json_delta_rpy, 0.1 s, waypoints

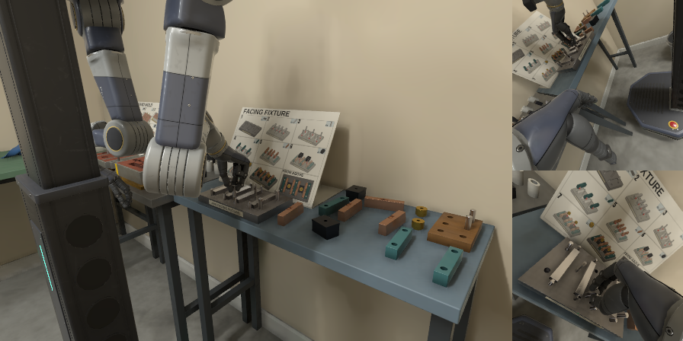R 313 20 887, 0 -3 -100, 100 1 0, 3, tips 15 37 124, 24 55 126, 6 55 125, -10 43 55, -22 42 50. L 52 322 837, 0 0 -100, -70 71 0, 96, tips 15 12 123, 21 -106 124, 4 -106 125, -13 -107 122, -28 -104 102. Base. Camera -251 -640 1203, 68 67 -30, 69 -72 -4

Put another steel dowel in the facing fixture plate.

{"right": {"position": {"x": 0.0, "y": 0.0, "z": -10.0}, "grip": 0.01, "thumb": {"thumb_x": 1.1, "thumb_y": 7.3, "thumb_z": -1.7}, "index": {"index_x": -1.2, "index_y": -4.5, "index_z": -2.1}, "middle": {"middle_x": 0.6, "middle_y": -3.9, "middle_z": -1.4}, "ring": {"ring_x": -0.1, "ring_y": 0.3, "ring_z": -0.1}, "little": {"little_x": 0.8, "little_y": -1.0, "little_z": 0.8}}, "left": {"position": {"x": 0.3, "y": -0.2, "z": 0.7}, "rotation": {"roll": 0.1, "pitch": 0.0, "yaw": 0.0}}, "base": {"forward": -0.5, "left": -0.1, "turn_left": 0.0}}
